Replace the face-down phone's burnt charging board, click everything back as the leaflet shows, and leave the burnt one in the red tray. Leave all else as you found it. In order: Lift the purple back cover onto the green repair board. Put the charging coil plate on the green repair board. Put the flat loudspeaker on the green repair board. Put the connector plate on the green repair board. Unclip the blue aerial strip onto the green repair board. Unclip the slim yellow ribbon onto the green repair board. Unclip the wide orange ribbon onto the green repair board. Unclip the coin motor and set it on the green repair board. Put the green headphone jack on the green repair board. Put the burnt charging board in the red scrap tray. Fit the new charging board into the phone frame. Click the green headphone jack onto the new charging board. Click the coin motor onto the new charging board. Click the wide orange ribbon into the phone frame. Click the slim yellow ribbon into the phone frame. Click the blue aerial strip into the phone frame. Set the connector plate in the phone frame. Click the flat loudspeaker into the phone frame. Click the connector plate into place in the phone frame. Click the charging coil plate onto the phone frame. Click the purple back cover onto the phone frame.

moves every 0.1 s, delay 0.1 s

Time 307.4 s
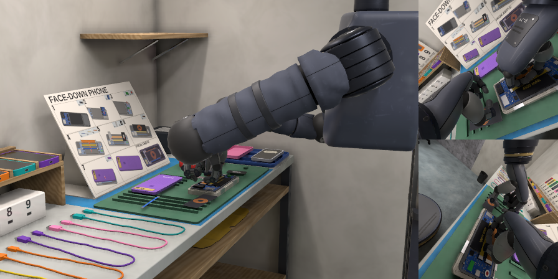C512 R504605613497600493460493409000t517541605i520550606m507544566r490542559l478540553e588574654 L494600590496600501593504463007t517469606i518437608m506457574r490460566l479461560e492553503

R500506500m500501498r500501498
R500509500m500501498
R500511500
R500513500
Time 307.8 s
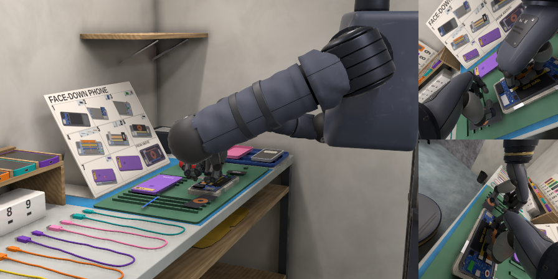C512 R504605613496600493459492409000t517541605i520550606m507545563r490543556l478541551e588574653 L494599590496600502593504463007t517469606i518437608m506457574r490460566l479461560e492553503

hold
hold
R501509500
R501505500
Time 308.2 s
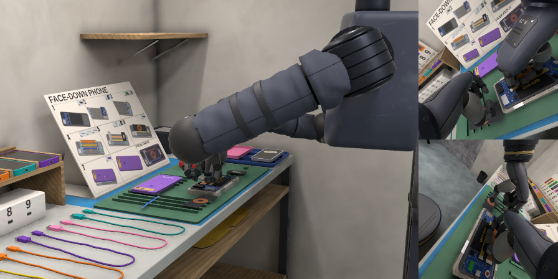C512 R504605613496600493459492409000t517540605i520550606m507545563r490543556l478541551e588574653 L494599590496600502593504463007t517469606i518437608m506457574r490460566l479461560e492553503

R501504500
R501502500
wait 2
R501499500
R501495500
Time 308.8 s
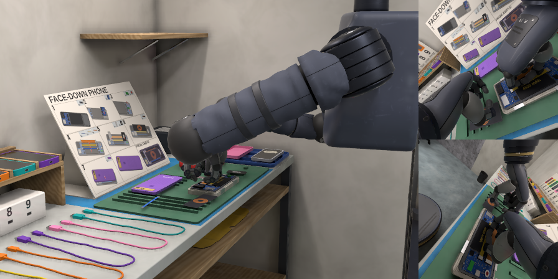C512 R504605613497600493460493409000t517541605i520550607m507545563r490543556l478541551e588574654 L494599590496600501593504463007t517469606i518437608m506457574r490460566l479461560e492553503

R500491500
R500489500
R500492500
hold
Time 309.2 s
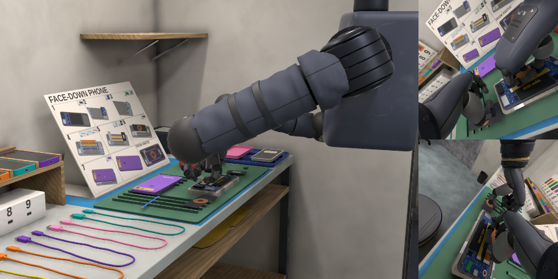C512 R504602613497600493460493409000t517541606i520550607m507545563r490543556l478541551e587573654 L494599590496600501593504463007t517469606i518437608m506457574r490460566l479461560e492553503

hold
hold
Rt501505498i500496498m500501498r499501498l500501498
Rt501501499i500499499m500500499r499501499l500501499
Rm500499502r500500501l501500501
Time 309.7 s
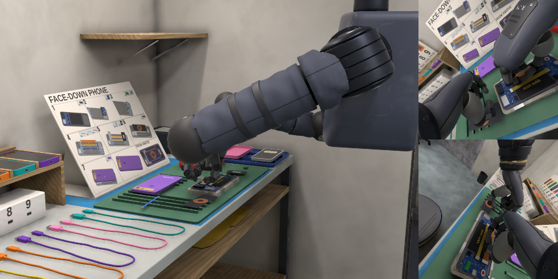C512 R504601613497600493460493409000t517540606i520550607m507545562r490543555l478542550e587573655 L494599590496600501593504463007t517469606i518437608m506457574r490460566l479461560e492553503

Rt501501499i501499499m500499504r500499503l501499503
Ri500499499m500499505r500499504l501498503
Rr500499503l501499503
L500499500i500501499
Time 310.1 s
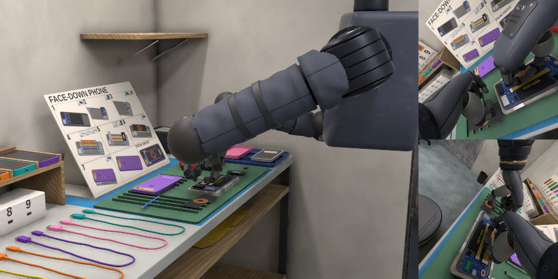C512 R504601613497600493460493409000t517540606i520551607m507544566r490542559l479541553e587573655 L494600590496600501593504463007t517469606i518437608m506457574r490460566l479461560e492553503

Rm500500501l500500501 L500495500t500497499i500503498m500500499r500500499l500500499
L499492499t500499500i500501500m500500501r500500501l500499500
L494492495t500498499i500502499m500500499r501500500l500500499
L487494490t500498499i500503499m500500497r500500497l501500498
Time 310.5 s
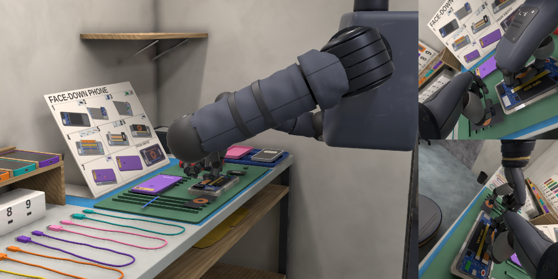C512 R504601613497600493460493409000t517540606i519551607m507544567r490542560l478540554e587573655 L493597589496600501593504463005t518467606i518438607m506457574r490460566l479461559e491551502

L477497482r500500497l501500497
L468499475500501500500t500498500m500500497r500500497
L463500471t500502501i500498501m500500502r500500502l500500502e492488463
L462500471r500500502l500500502
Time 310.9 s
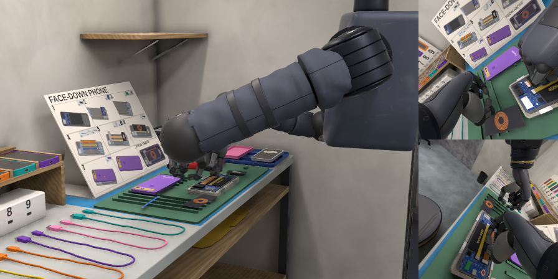C512 R504601613497600493460493409000t517540606i519551607m507544567r490542560l478540554e587573655 L483596581496600501593504462001t518465605i518441606m506457570r490460562l479461556e489550494

L463500472t500502501
R500500500 L464500472m500500502r500500502l500500501
L466504474500501499500l500500501
L469508476
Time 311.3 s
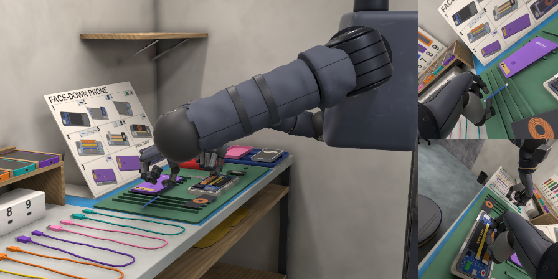C512 R504601613497600493460493409000t517540606i519551607m507544567r490542560l478540554e587573655 L466597568497600501592503462004t518467606i518439607m506457573r490460566l479461559e488545476

L477514482500500500500
L487517489m500499501e502501493
L495516496e502503498
L498511499
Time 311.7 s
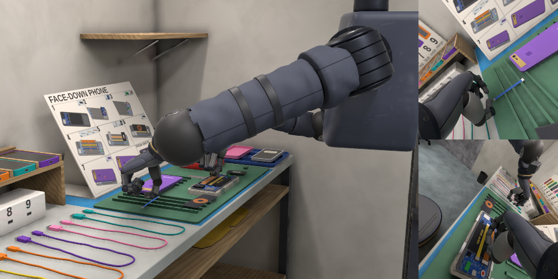C512 R504601613497600493460493409000t517540606i519551607m507544567r490542560l478540554e587573655 L459602563497600501592503461005t518467606i518439607m506457574r490460566l479461559e488545472

L500507500
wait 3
Rt500501499
hold
hold
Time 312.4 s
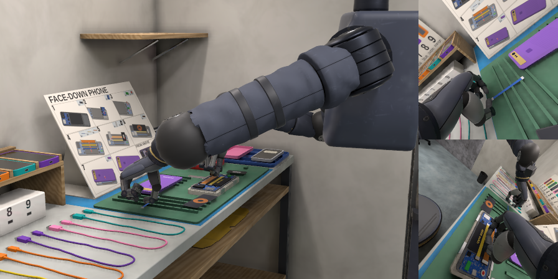C512 R504602613497600493460493409000t517540606i519551607m507544567r490542560l478540554e587573655 L459605563497600501592503462005t518467606i518439607m506456575r490460566l479461559e489547472

L501504499503498499500
L502508499506496499500
L501509499505496499500
L501507499
L500504500
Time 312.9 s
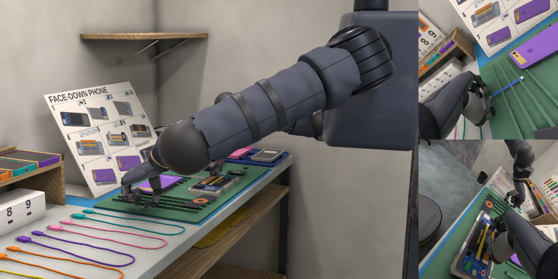C512 R504601613497600493460493409000t517540606i519551607m507544567r490542560l478540554e587573655 L459608563498600507594504466005t518467606i518439607m506456575r490460566l479461559e491549470

L500503500
hold
hold
Lt500496500i500504500
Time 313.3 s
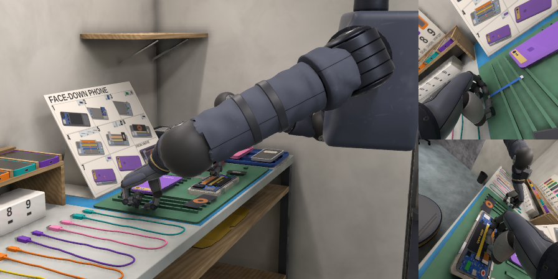C512 R504602613497600493460493409000t517540606i519551607m507544567r490542560l478540554e587573655 L459609563498600507594504466005t518467606i518439607m506456575r490460566l479461559e491550470

Lt500495500
Li500505500
Li500505500
Li501505500
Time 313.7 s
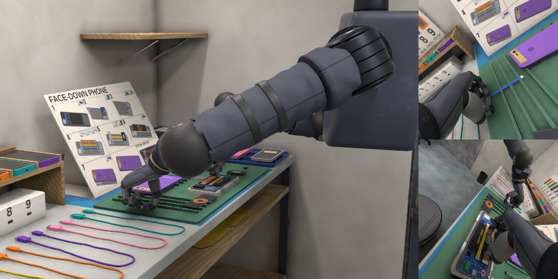C512 R504602613497600493460493409000t517540606i519551607m507544567r490542560l478540554e587573655 L459609563498600507594504466000t518463606i518443608m506456575r490460566l479461559e491550470

Lt500499500i501505500
Lt500501499i500501499
Lt500498498i500502498m500500497r500500497l500500498
hold
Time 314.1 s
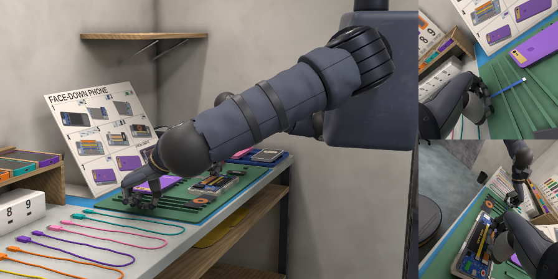C512 R504602613497600493460493409000t517540606i519551607m507544567r490542560l478540554e587573655 L459609563498600507594504466000t517464606i519446608m506456574r490460566l479461559e491550470

Lt501496498i501503498m500500497r500500497l501500497
Li501503499m500500497r500500497
Lm500500497r500500497l501499498
Rt501502499 Lm500500497r500500497l500500498
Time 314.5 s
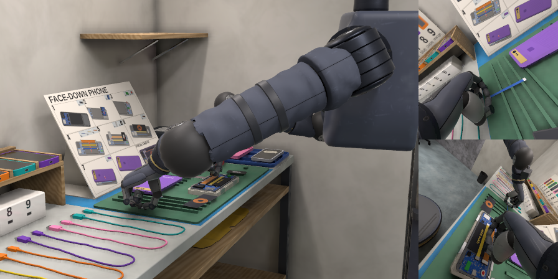C512 R504602613497600493460493409000t517540605i519551607m507544567r490542560l478540554e587573655 L459609563498600507594504466000t518463606i519446608m506456570r490460562l479461556e491550470

L500499500
L500497500i500504498m500500497r500499498l500499498
L500494500
L500493500
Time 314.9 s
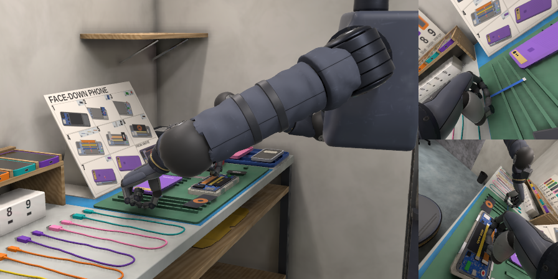C512 R504602613497600493460493409000t517540605i519551607m507544567r490542560l478540554e587573655 L459608563498600507594504466000t518463606i519446608m506456567r490459559l479460554e491550470

L500492500m500500499r499499499
L501493500
L500495500
L500498500
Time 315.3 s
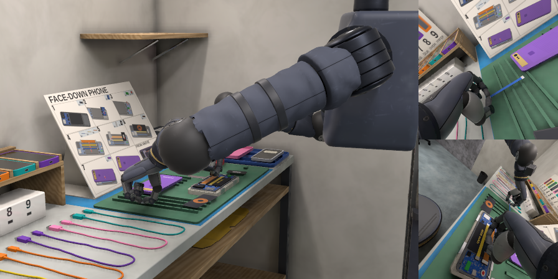C512 R504602613497600493460493409000t517540605i519551607m507544567r490542560l478540554e587573655 L459605563498600507594504466000t518463606i519446608m507456565r490459558l479459553e490549470

hold
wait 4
R514498517 L500490500
R527497533e531488514 L501480501
R530497536 L507479506
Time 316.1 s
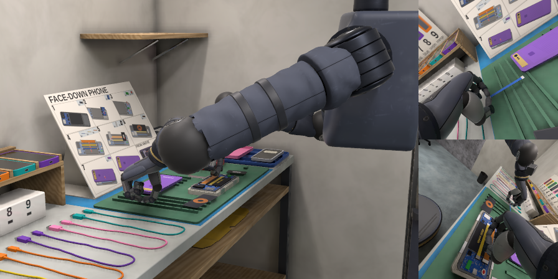C512 R506601615497600493460493409000t517540605i519551607m507544568r490542560l478540554e589572656 L459604562499600507594504466000t518463606i519446608m507456565r490459558l479459553e490548470

R525498529 L515486511499501500500e495494510
R514499517 L524494520e496499520
R504500506 L532499527499502501500e497505529
L538501531498502501500e499509535
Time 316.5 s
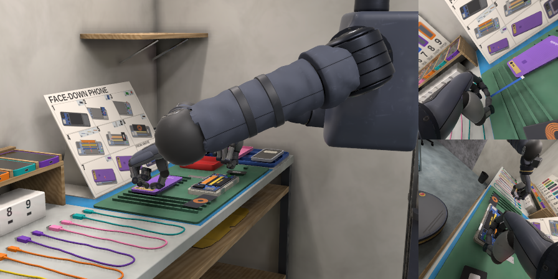C512 R516600627497600493460493409000t517540605i519551607m507544568r490542560l478540554e601566661 L467597569498600507594504465000t518463606i519446608m507456565r490459558l479459553e488547477

L539500532498502501500e501509537
L539500532499502500500e503508538
L539500531499502500500e504507539
L538500531498502500500
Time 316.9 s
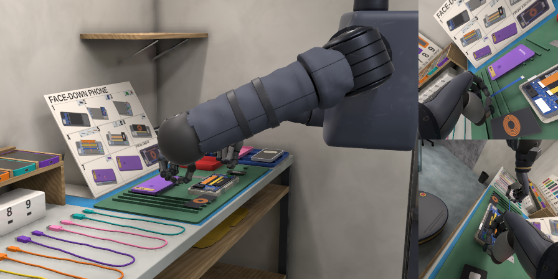C512 R516600628497600493460493409000t517540605i519551607m507544568r490542560l478540554e601566661 L483597582497600504592504462000t518463606i519446608m507456565r490459558l479459553e489550493

L537500531498502501500
L536503530499502501500
L533506526
L524509518499501500500
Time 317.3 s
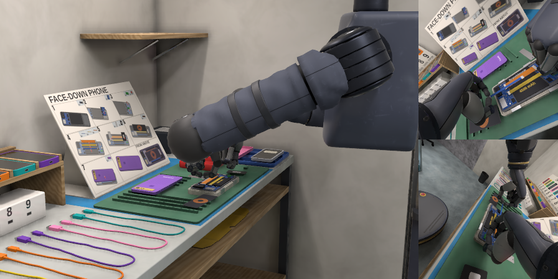C512 R516600628497600493460493409000t517540605i519551607m507544568r490542560l478540554e601566661 L499598595496600502591504459000t518463606i519446608m507456565r490459558l479459553e494554510

L514511511e507503515
L506511505
L501508502
L500508500
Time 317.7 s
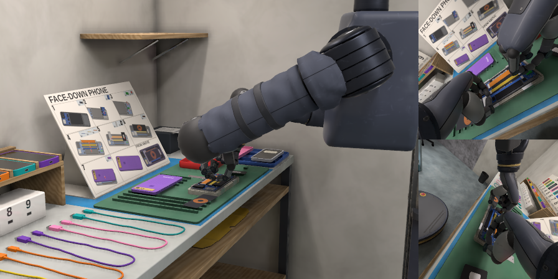C512 R516600627497600493460493409000t517540605i519551607m507544568r490542560l478540554e601566661 L504602599496600501591504459000t518463606i519446608m507456565r490459558l479459553e496555514

L500507499
L500506499
L500504500
L500502500
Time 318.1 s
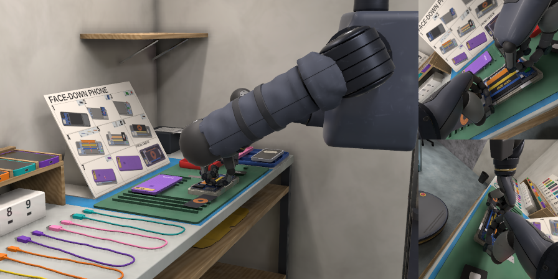C512 R516600627497600493460493409000t517540605i519551607m507544568r490542560l478540554e601566661 L504605599496600502591504459000t518463606i519446608m507456565r490459558l479459553e497557513

Lt500497499
hold
hold
hold
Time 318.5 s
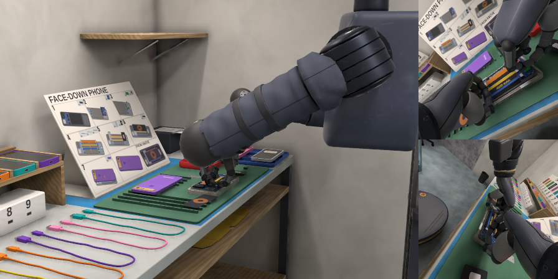C512 R516600627497600493460493409000t517540605i519551607m507544568r490542560l478540554e601566661 L504605599496600502591504459000t518464606i519446608m507456565r490459558l479459553e497557513

hold
hold
L499500500500502500500
L499500500500503500500
hold
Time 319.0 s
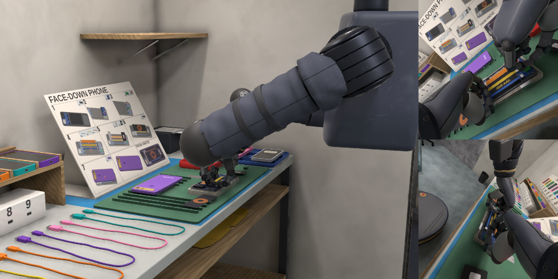C512 R516600627497600493460493409000t517540605i519551607m507544568r490542560l478540554e601566661 L504605599496600502590504457000t518464607i519447608m507456565r490459558l479459553e496556513

L500501499500501500500
hold
hold
hold
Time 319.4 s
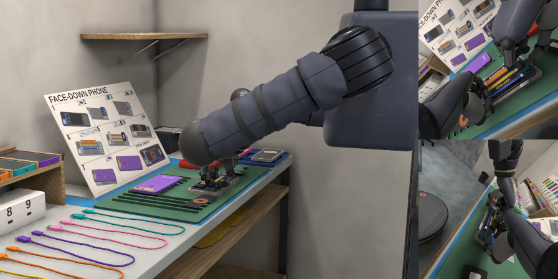C512 R516600627497600493460493409000t517540605i519551607m507544568r490542560l478540554e601566661 L504605599496600502590504456000t518464607i519447608m507456565r490459558l479459553e496556512

hold
hold
R496502492
R493504484
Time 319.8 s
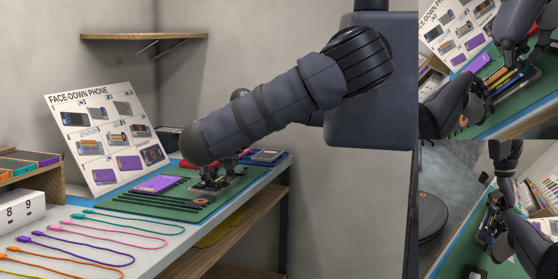C512 R516601626497600493460493409000t517540605i519551607m507544568r490542560l478540554e600567660 L504605599496600502590504456000t518464607i519447608m507456565r490459558l479459553e496556512

R490505478
R490506478
R492506482
R495506489
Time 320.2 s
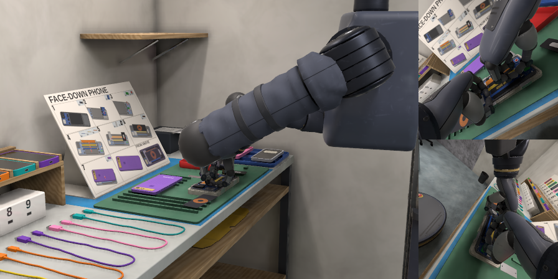C512 R512603619497600493460493409000t517540605i519551607m507544568r490542560l478540554e597570658 L504605599496600502590504456000t518464607i519447608m507456565r490459558l479459553e496556512

R498505494
R500504498
R500504500
Rt501503499i501497499 L499501500
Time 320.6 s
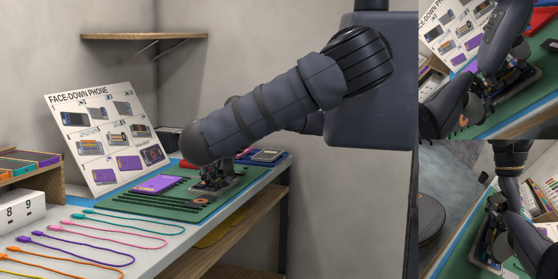C512 R511605616497600493460493409000t517540605i519551607m507544568r490542560l478540554e595572656 L504605599496600502590504456000t518464606i519446608m507456565r490459558l479459553e496556512

R500502500m500500499
Rt501504499i500496499r500500499l501500499
Rm500500498
Rr500500498l500501499
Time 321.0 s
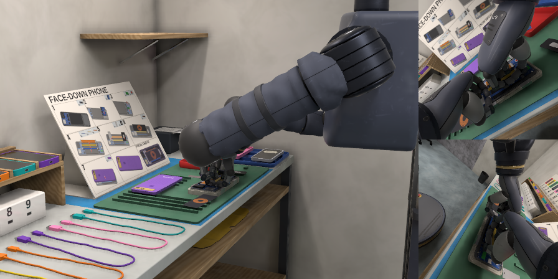C512 R511605616497600493460493409000t517540606i519550607m507544566r490542559l479540554e595572656 L504605599496600502590504456000t518464606i519446608m507456565r490459558l479459553e496556512

Lt500498499i500503498
Lt500499500i500501500
Lt500501500i500499500
Lt500502500i500498500
Lt500504501i499496500
Lt500504500i499495500
Lt500502500
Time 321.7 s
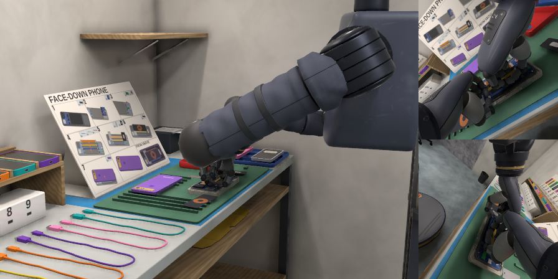C512 R511605616497600493460493409000t517540606i519550607m507544566r490542558l478541553e595572656 L504606599496600502590504456000t518466606i519445607m507456565r490459558l479459553e496556512

Li499496501
Lt500499500
L500498501
L499496501i499497502
L499493501i499497502
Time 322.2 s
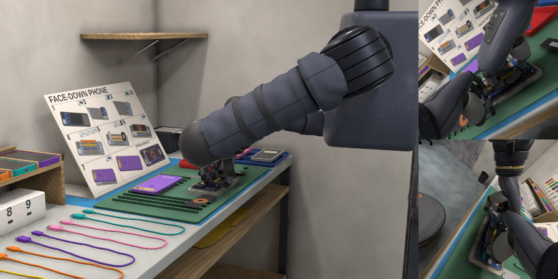C512 R511605616497600493460493409000t517540606i519550607m507544565r490542558l478541553e595572656 L504605599496600502590504456003t518467606i518442607m507456565r490459558l479459553e496556512

L499492500i500497500m500500502r500500502l500500502
L500494500i500499499m500501505l500501504
Lm500500506
Lm500500506r500500502l501502503
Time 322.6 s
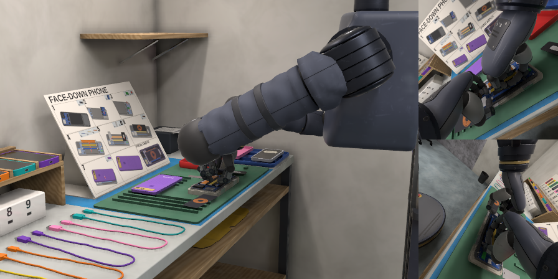C512 R511605616497600493460493409000t517540606i519550607m507544565r490542558l478541553e595572656 L504603599496600502590504456004t518467606i518439608m507456568r490459560l478460555e496555513

Lm500500502l501501503
Lm500500502r500500502l500500502
L500496500m500500502r500500502
R500501500 L499492498r500500502l500500501
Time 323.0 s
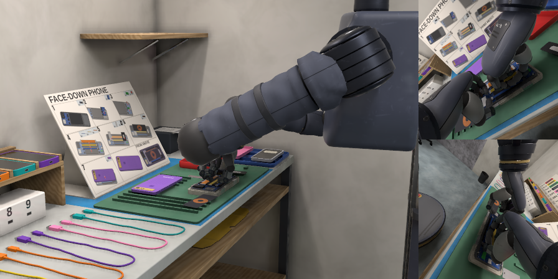C512 R511605616497600493460493409000t517540606i519550607m507544565r490542558l478541553e595572656 L504602599496600502590504456004t518467606i518439608m507457572r490459562l479461559e496555513

R500498500 L494492487r500500502
R500495500 L488495475e489494475
R499492500 L487498471e489494471
R499492498 L489499475r500501501
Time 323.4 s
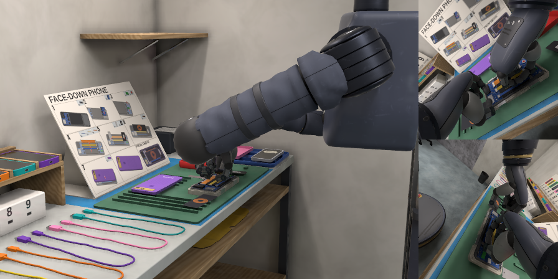C512 R511604617497600493460493409000t517540606i519551607m507544565r490542558l478541553e595571657 L501600593496600502590504456004t518467606i518439608m507457574r490459565l478461560e492553504

R495495489 L494500486
R492497481 L498500496
R493498484 L500500500
hold
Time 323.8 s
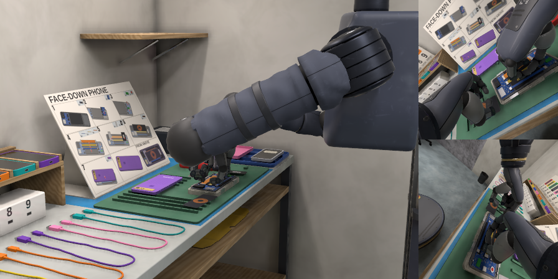C512 R509602612497600493460493409000t517540606i519551607m507544565r490542558l478541553e592573655 L499599587496600502590504456004t518467606i518439608m507457574r490460566l478461560e491553500

Rt501503499i501498499
Rm500500501r500500501l501499501
Rt501502499m500500502
Ri500499499r500500502
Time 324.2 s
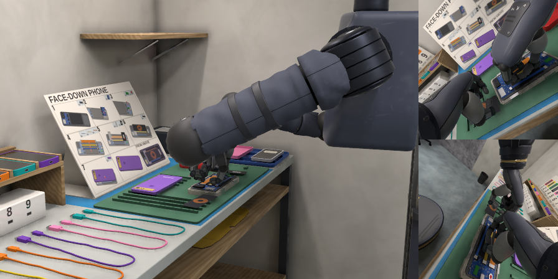C512 R509602611497600494460493409000t517540606i520551608m507544566r490542558l478541553e591573655 L499599587496600502590504456004t518467606i518439608m507457574r490460566l478461560e491553500

hold
Rl500500501
hold
Rm500500501
R501499503
R508498519
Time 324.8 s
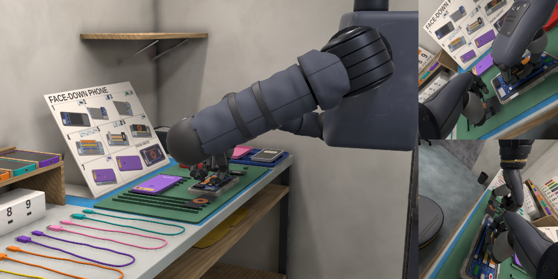C512 R509601611497600493460493409000t517540606i520551608m507544568r490542560l478540555e591573655 L498599587496600502590504456004t518467606i518439608m507457574r490460566l478461560e491553500

R516497535 L501500502
R518497540t500501499 L507500514502501499500
R516498534 L513501525503501499500
R509499520 L514504528504501499500
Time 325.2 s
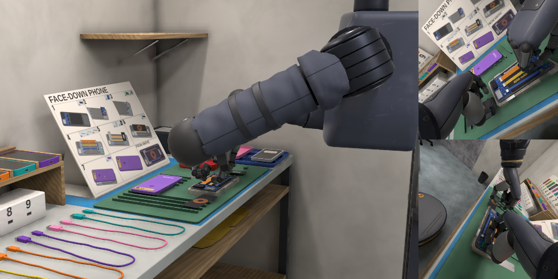C512 R515600624497600493459493409000t517540606i520551608m507544568r490542560l478540555e598568660 L500600591497600504589504455004t518467606i518439608m507457574r490460566l478461560e492553502

L511507523503501498500e508505519
L506509513e505504510
L502509504501500500500e502503503
L501508500
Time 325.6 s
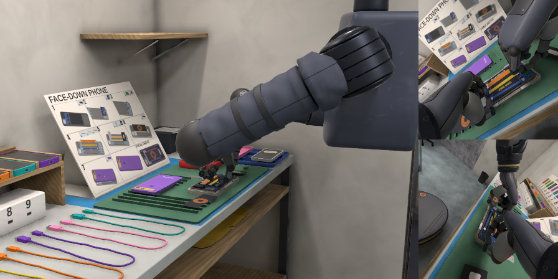C512 R516600627497600493460493409000t517540606i520551608m507544568r490542560l478540555e601566661 L504603600499600507589504455004t518467606i518439608m507457574r490460566l478461560e495556510

L500507499
L500506499
L500504500
R500500500 L500502500
